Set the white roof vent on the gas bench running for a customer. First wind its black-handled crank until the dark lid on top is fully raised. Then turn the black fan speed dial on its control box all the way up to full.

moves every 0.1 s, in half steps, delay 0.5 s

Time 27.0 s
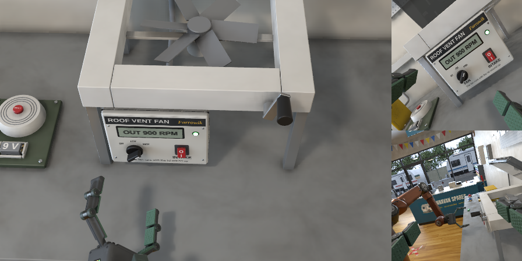C553 R618631389401507491491502600138e693695343 L464719377503500600562579498138e444637289

hold
hold
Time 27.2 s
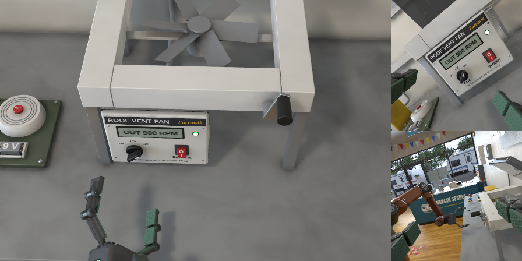C553 R618631389401507491491502600138e693695343 L464719377503500600562579498138e444637289

done
